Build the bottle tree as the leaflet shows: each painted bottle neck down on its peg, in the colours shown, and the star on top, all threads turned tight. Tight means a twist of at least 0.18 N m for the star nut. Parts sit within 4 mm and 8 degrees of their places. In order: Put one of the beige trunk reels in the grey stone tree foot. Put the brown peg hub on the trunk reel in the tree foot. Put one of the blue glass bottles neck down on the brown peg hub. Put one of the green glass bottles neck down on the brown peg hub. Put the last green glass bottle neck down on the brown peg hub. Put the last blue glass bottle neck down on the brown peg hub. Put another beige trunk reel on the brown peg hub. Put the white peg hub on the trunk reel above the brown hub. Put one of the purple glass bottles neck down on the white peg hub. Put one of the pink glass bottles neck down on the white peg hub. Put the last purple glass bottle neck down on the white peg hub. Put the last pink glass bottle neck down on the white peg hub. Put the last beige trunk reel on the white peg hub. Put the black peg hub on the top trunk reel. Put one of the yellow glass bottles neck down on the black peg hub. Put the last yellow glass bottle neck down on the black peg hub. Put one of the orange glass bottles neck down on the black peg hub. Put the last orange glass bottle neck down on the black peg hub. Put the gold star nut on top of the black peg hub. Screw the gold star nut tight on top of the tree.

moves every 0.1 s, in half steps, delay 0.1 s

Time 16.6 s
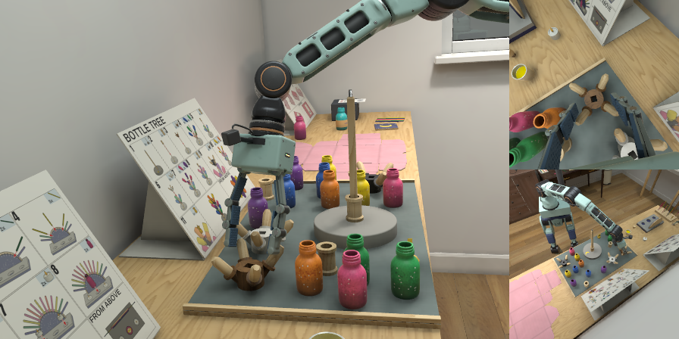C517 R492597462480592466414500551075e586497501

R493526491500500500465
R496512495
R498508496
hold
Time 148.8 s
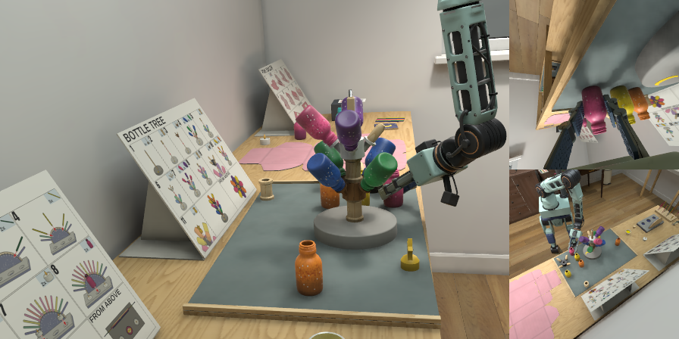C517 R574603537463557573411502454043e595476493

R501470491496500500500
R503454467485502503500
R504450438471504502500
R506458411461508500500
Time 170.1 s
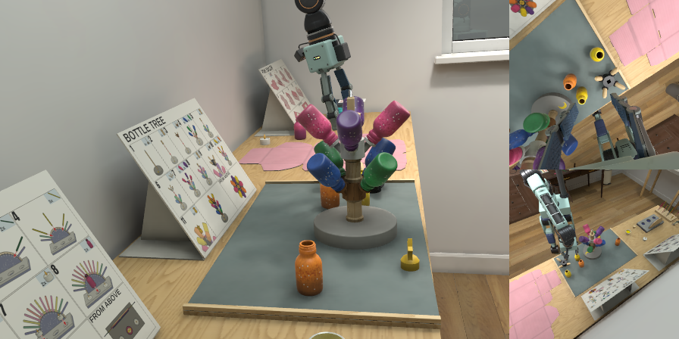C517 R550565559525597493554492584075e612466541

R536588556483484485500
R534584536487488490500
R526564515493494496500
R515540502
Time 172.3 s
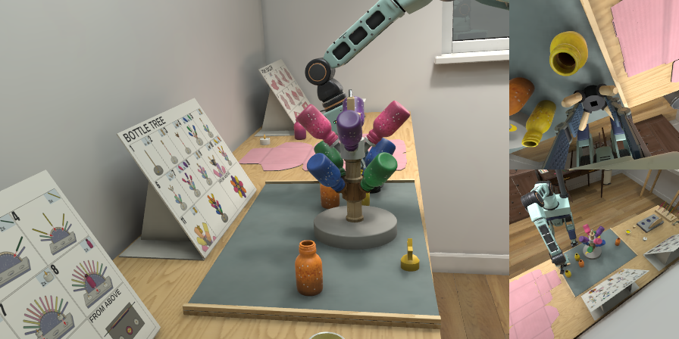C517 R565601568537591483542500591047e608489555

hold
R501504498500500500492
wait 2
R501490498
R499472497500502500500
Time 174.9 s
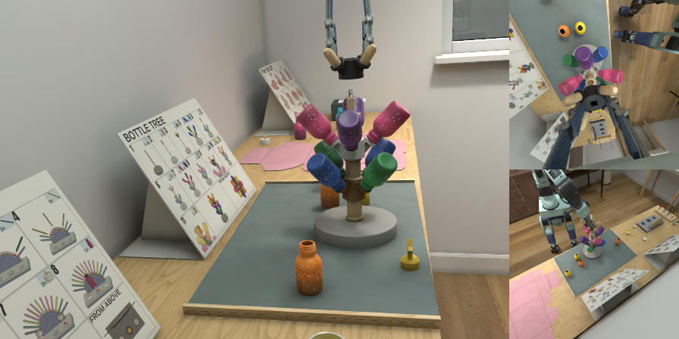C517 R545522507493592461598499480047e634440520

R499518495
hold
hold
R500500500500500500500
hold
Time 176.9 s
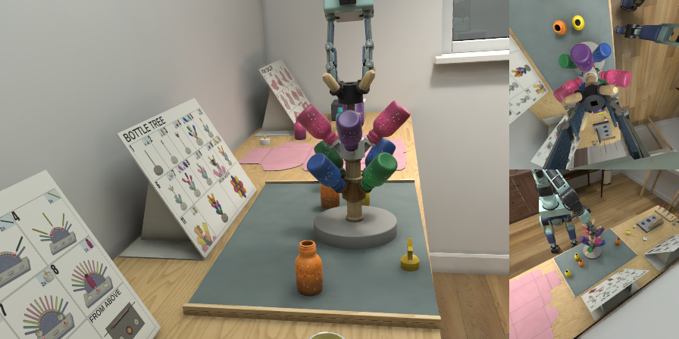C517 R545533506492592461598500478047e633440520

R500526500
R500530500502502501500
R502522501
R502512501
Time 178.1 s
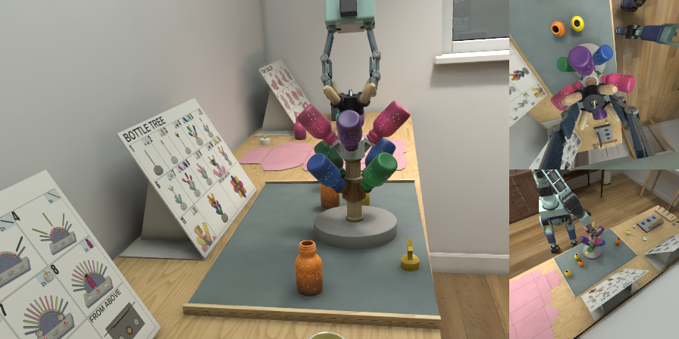C517 R545538506492592462597500477070e632441521

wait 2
R503486506
R506470513499500502500
R522452518494502506500
R541448524489506510500
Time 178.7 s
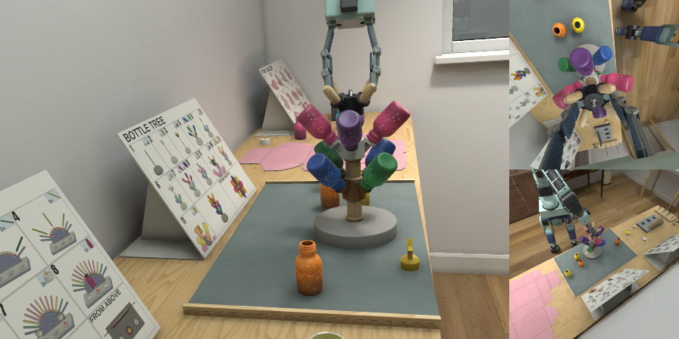C517 R546535507491592462597500477070e633440521

R552476542487514513500
R550516557486522512495
R538550573484528511500
R531570586482530510494
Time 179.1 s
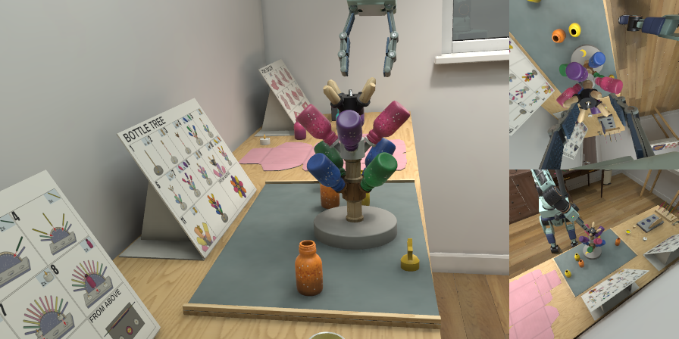C517 R556531516478587455594507467067e646435520

R526582585481530512500
R522590580481530512500
R518596571479528511500e488540591
R516602563477524512500
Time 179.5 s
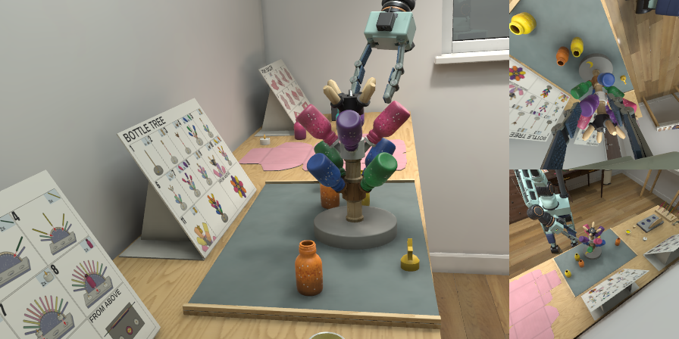C517 R562548533460577451583508445061e647438531

R515606558475522511500
R510606550476522509497
R502604536482518508500
R496596519487514506500
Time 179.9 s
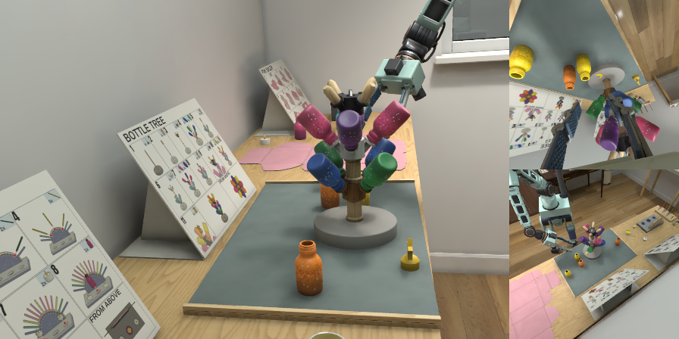C517 R565571546445563445572503431059e644454557

R489572503494508503500
R490546494
R492520493
hold
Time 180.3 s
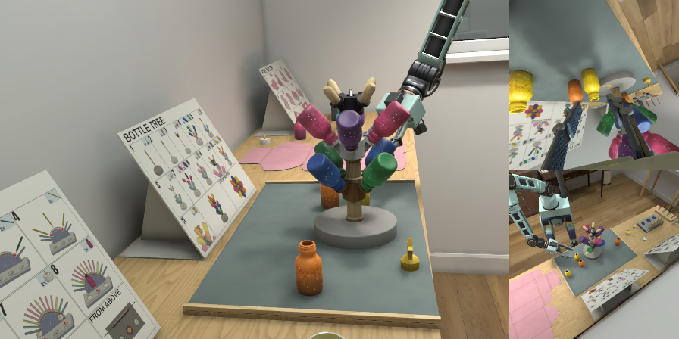C517 R563587547440557444568500426058e641468569

hold
hold
hold
hold
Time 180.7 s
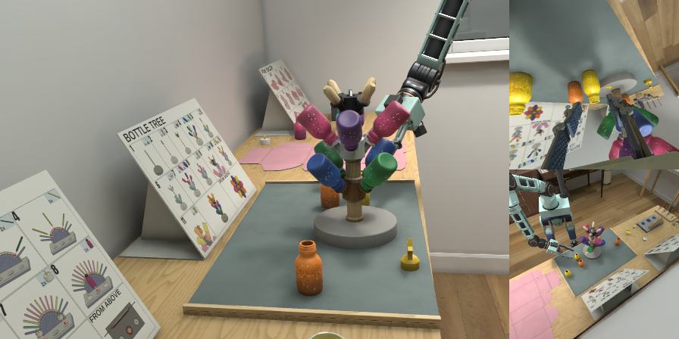C517 R563587547440558445567500426058e640469569

hold
R498510496
R492522493
R483540485
R478554482
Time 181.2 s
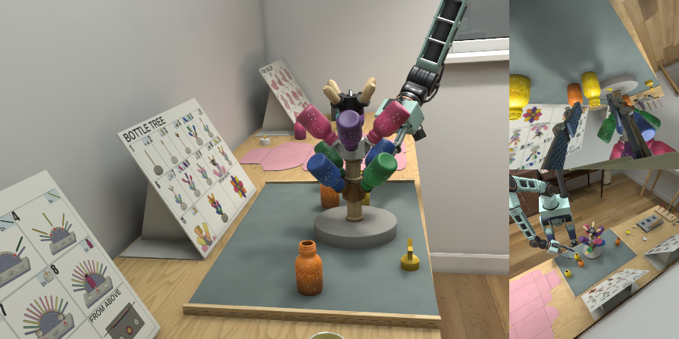C517 R562591546440558445567500426058e639470570

R480556479
R481546484
R488532488
R492520493500502500475
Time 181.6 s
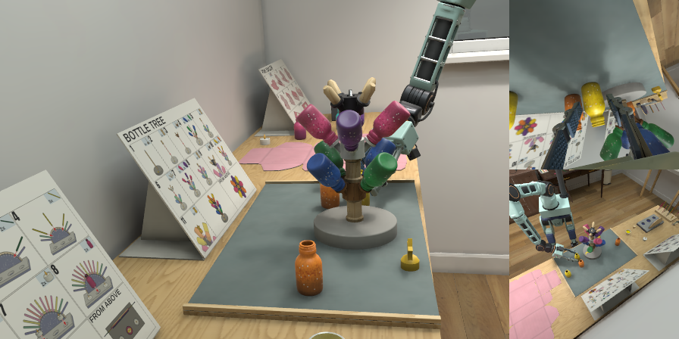C517 R557602542440558445568500427058e635480574

R498510496
R498504499
R500502500
hold
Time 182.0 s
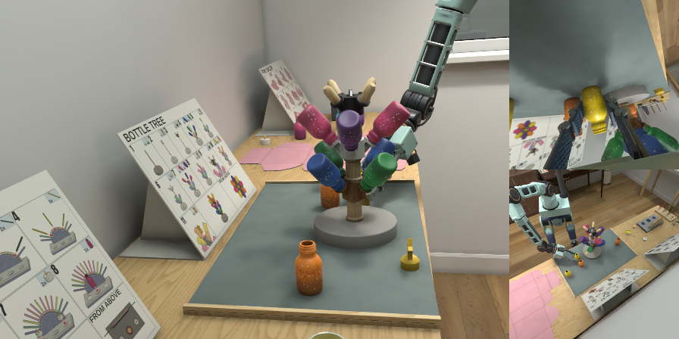C517 R556604541439557445567500426044e634483575

hold
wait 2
R500486500
R500470500502500497500
R502458504506500482500
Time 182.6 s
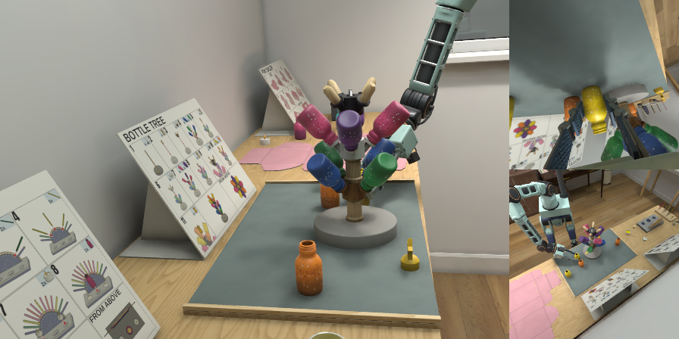C517 R557602541439558445567500426043e634482574

R505456508510502467500
R506470510516506454500
R506486513519510444500
R505496515524512440500
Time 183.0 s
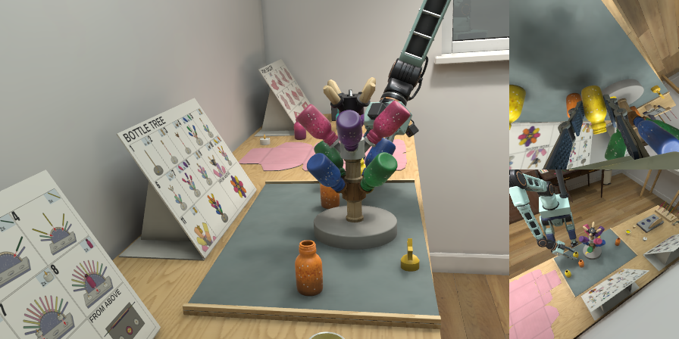C517 R558594543456577453563489423043e628466559

R504500516526512441500
R504504516527512442500
R507508516531514439500
R507512516535516437500
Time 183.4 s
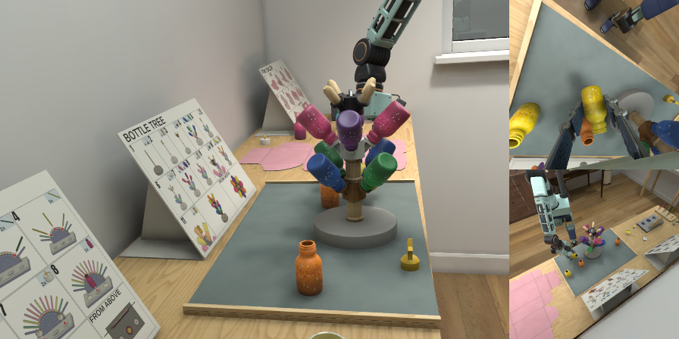C517 R559595547491595472548479415043e612461534

R506512517537516438500
R508516518540514440500
R509520517540514444500
R508528514538512451500
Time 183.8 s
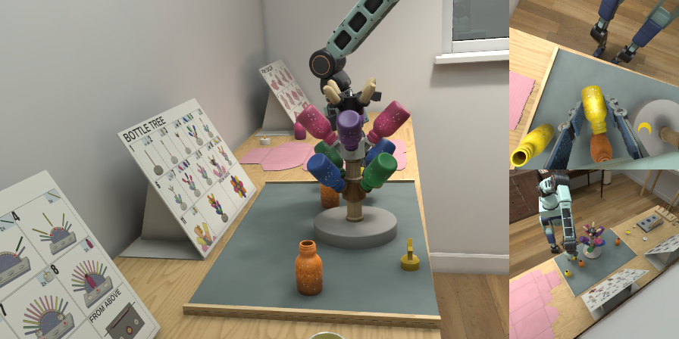C517 R561597551533594496529486405043e595475513

R506536513534510458500
R505538508521506473500
R504534505509502489500
R503520502
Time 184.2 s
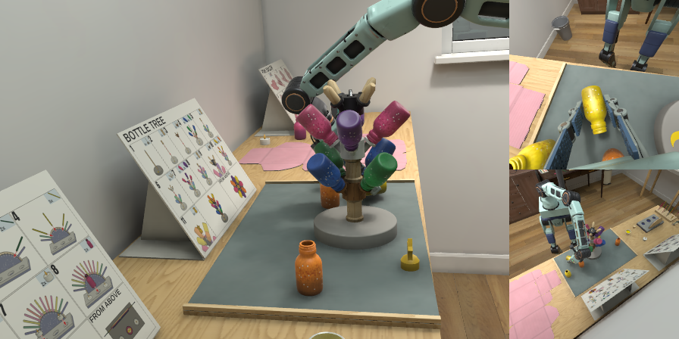C517 R562604553556582511521499402043e586499506

hold
hold
hold
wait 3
R498500499500500500510
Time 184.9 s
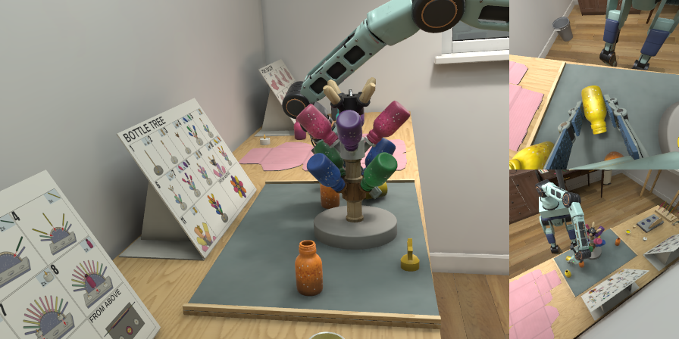C517 R562606554557582512521500402043e585501506

R500500500499500502500
R500498500498500508500
R502498501497500517500
R503498502492500533500
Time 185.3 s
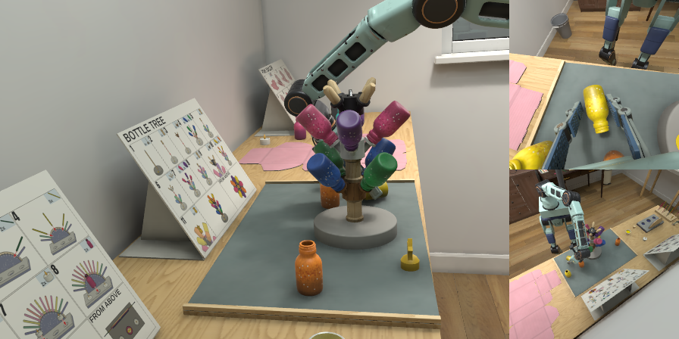C517 R562605554553584511521500402054e586499506

R504498500489500547500
R506496501487500557500
R505498499487502562500
R506500501487502562500
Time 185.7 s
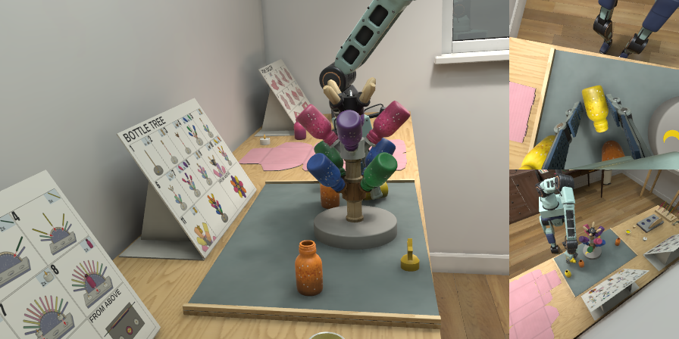C517 R563606553519598503521499402054e594478508

R505500503487500557500
R505500503490500548500
R505500503492500537500
R503500502492500530500
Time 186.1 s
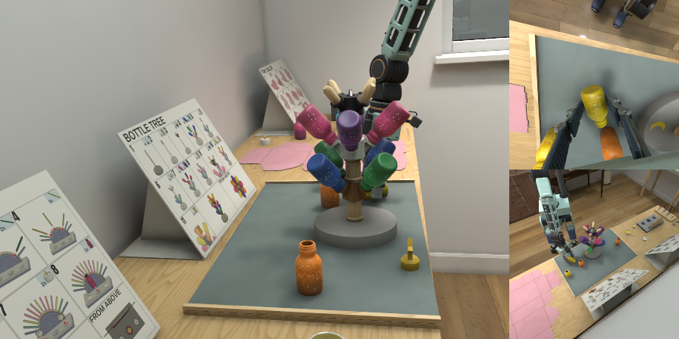C517 R564606553480598496521500402054e610461529

R503500502492500525500
R502502501494500522500
R497502501494500518479
R496500502496500511500
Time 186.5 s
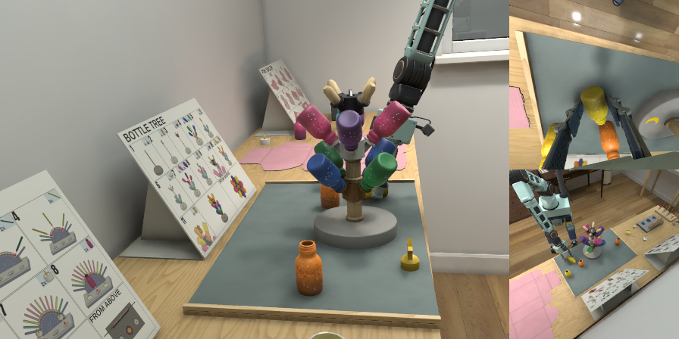C517 R565606553463593492521500402054e627462554

R497500501
R499502497499500502500
R499500497
R499488497
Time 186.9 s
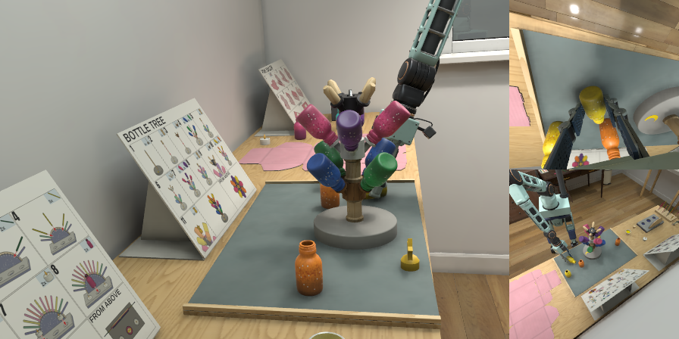C517 R565606553460591492521500402043e633465562

R501470498500500500500
R504444493505496496500
R505424487510494492500
R505420480513494487500
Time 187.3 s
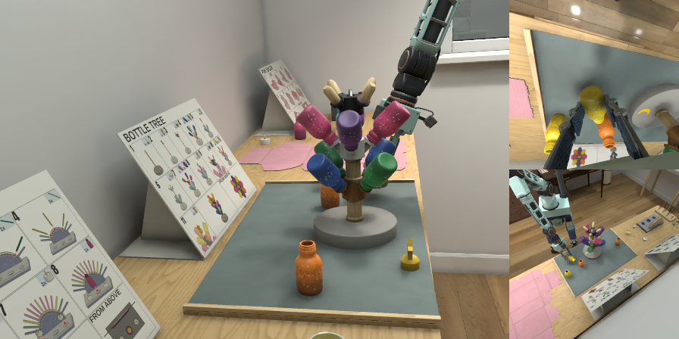C517 R565598552461592492523502403043e633458555

R507426476515492486500
R506430478515490486500
R509432477515492486500
R508428475517490482500
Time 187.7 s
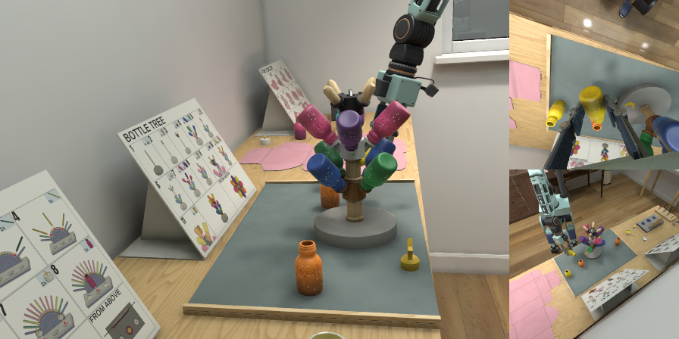C517 R567582548471596500530509405043e630443525

R510422471517488480500
R511408465519486476500
R512396460523484472500
R512390456526484469500
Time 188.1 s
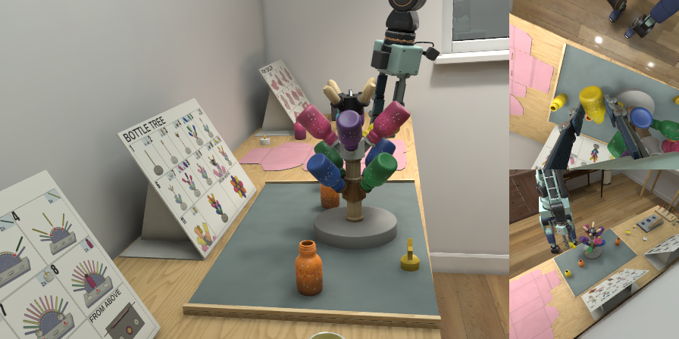C517 R569563541485598510541516410043e636437504

R509386454526484469500
R503388455523484469500
R500388453521484468500
R497388450521484468500
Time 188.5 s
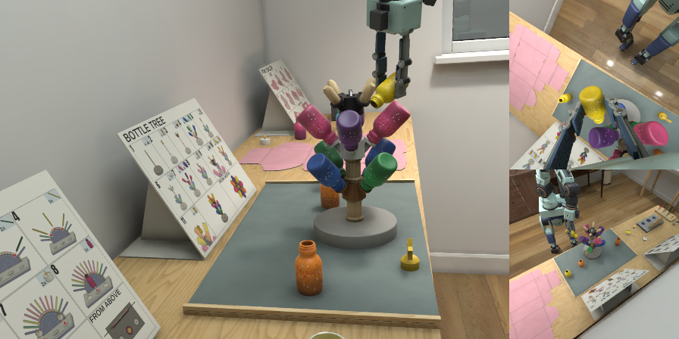C517 R571539531504596526555520419043e645434495

R495398450520486470500
R488426453516488472500
R479460457510492478500
R476494470507496488500
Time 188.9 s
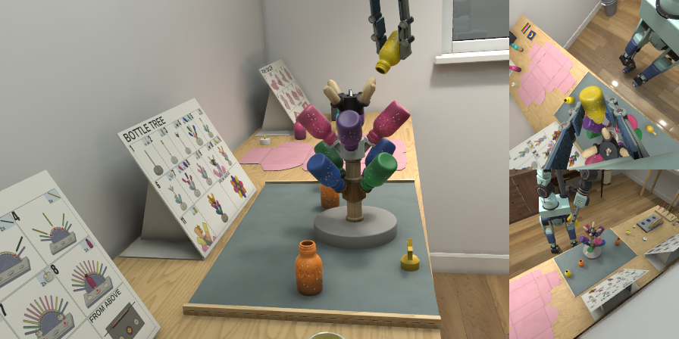C517 R569520520520590539567517428043e641436489

R479514481503498495500
R488514493
hold
R500500500
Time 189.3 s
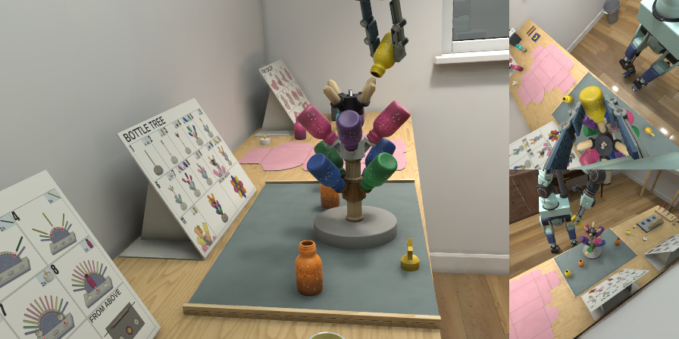C517 R565522517523588542568516429043e634439485

hold
hold
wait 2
R493506496
R488512493
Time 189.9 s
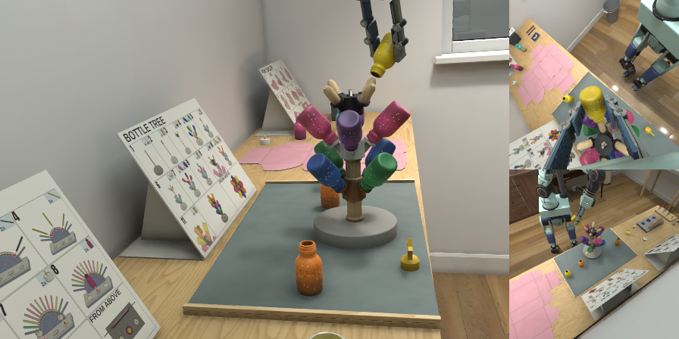C517 R565522517523588541568516429043e635439485

R486518489
R486520489
R483524490
R479528488
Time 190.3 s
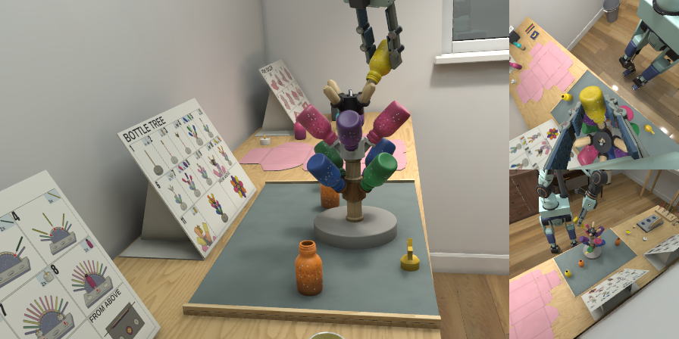C517 R562525515523588542568516429043e631441483

R481524489
R486518492499498502500
R493508496
hold
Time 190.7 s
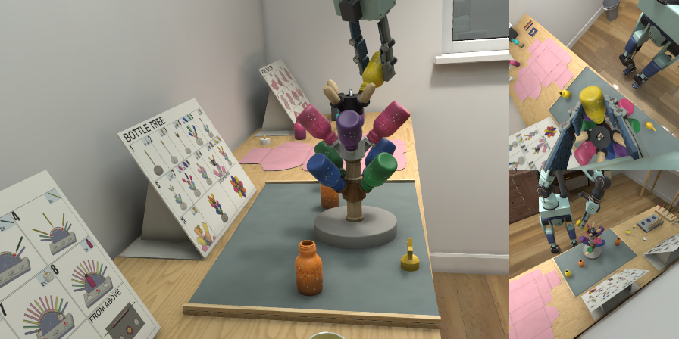C517 R558530513523588542568516429043e627444482

R501500498
hold
R500500500501500498517
R498498499
